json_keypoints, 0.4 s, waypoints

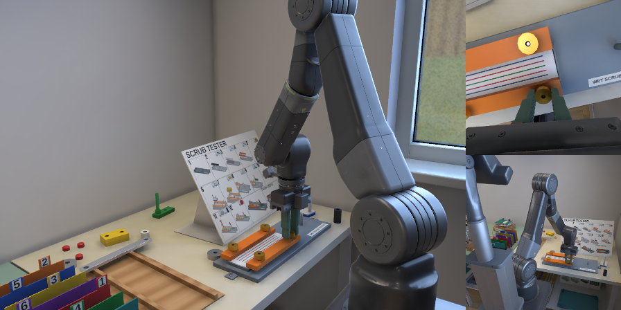R 378 -201 52, 0 0 -100, -17 -98 0, 24. Base. Camera -115 690 508, 59 -77 -24, -80 -61 -1
{"arm": {"points": [378.8, -200.3, 171.8, 382.3, -178.8, 51.7, 374.6, -222.4, 51.8]}, "base": [0.0, 0.0, 0.000]}

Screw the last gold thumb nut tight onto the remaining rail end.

{"arm": {"points": [379.4, -200.3, 172.3, 384.1, -171.2, 52.3, 373.8, -229.6, 52.4]}, "base": [0.1, 0.1, 0.000]}
